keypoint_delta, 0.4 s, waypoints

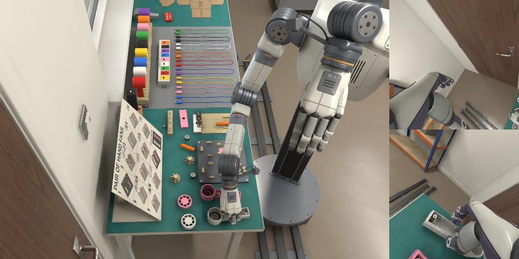R 180 1305 566, 0 100 0, 12 0 -99, 30, tips 14 23 124, 24 67 125, 6 68 125, -10 40 58, -21 39 53. L 242 584 453, 0 100 0, 41 0 91, 96, tips 15 12 123, 21 -106 124, 4 -106 125, -13 -107 122, -28 -104 102. Base. Camera 1342, 2 80 60, 100 -2 0

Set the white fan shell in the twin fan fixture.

R500450550502500485498500515t502520495i499489497m500491497r499501498l500501499 L500500500 B500500500
